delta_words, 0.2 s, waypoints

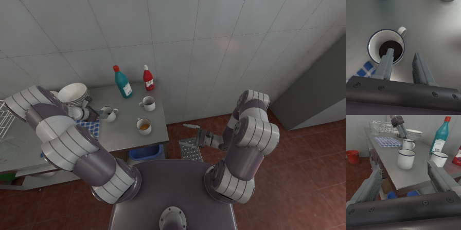R 61 644 300, -96 7 27, 24 -32 92, 94. L -448 658 448, 29 80 52, 79 11 -60, 40. Head 0 56. Camera 776, 0 83 56, 100 0 0

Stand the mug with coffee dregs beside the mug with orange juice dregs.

R right 0 L right 5 down 24 away 15 tipaway 0
